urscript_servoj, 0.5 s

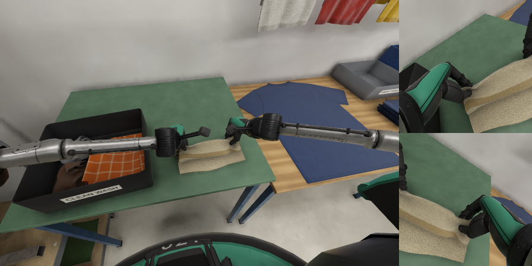R joints 52 70 -80 118 27 -44 76, 448 -215 909, 6 17 -98, 100 -1 6, 10, tips 14 26 125, 25 51 126, 4 52 126, -10 42 57, -22 41 51. L joints 73 27 -103 106 25 -67 102, 451 -31 910, 6 -18 -98, -100 0 -6, 2, tips 15 -32 125, 25 -48 125, 5 -52 126, -10 -42 56, -22 -42 51. Torso joints 358. Base. Head -11 49. Camera 89 -16 1411, 63 -13 -77, -20 -98 1
servoj([0.9050, 1.2251, -1.4044, 2.0681, 0.4705, -0.7752, 1.3191]) # right
rq_move(227) # right
set_thumb([0.014, 0.026, 0.125]) # right
set_index([0.025, 0.051, 0.126]) # right
set_middle([0.004, 0.052, 0.126]) # right
set_ring([-0.010, 0.042, 0.057]) # right
set_little([-0.022, 0.041, 0.051]) # right
servoj([1.2815, 0.4713, -1.7978, 1.8527, 0.4283, -1.1627, 1.7797]) # left
rq_move(249) # left
set_thumb([0.015, -0.032, 0.125]) # left
set_index([0.025, -0.048, 0.125]) # left
set_middle([0.005, -0.052, 0.126]) # left
set_ring([-0.010, -0.042, 0.056]) # left
set_little([-0.022, -0.042, 0.051]) # left
set_torso([0.358])
set_base([0.000, 0.000, 0.0000])
set_head([-0.1992, 0.8483])

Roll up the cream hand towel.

servoj([0.7554, 1.2932, -1.3648, 2.1742, 0.0001, -0.7438, 1.6266]) # right
rq_move(254) # right
set_thumb([0.017, 0.048, 0.119]) # right
set_index([0.022, 0.042, 0.122]) # right
set_middle([0.005, 0.040, 0.121]) # right
set_ring([-0.010, 0.043, 0.056]) # right
set_little([-0.021, 0.041, 0.052]) # right
servoj([1.2611, 0.4766, -1.8726, 1.9569, 0.1174, -1.2847, 1.9310]) # left
rq_move(255) # left
set_thumb([0.016, -0.052, 0.118]) # left
set_index([0.021, -0.039, 0.122]) # left
set_middle([0.005, -0.042, 0.120]) # left
set_ring([-0.011, -0.043, 0.056]) # left
set_little([-0.021, -0.042, 0.051]) # left
set_base([0.000, 0.000, 0.0001])
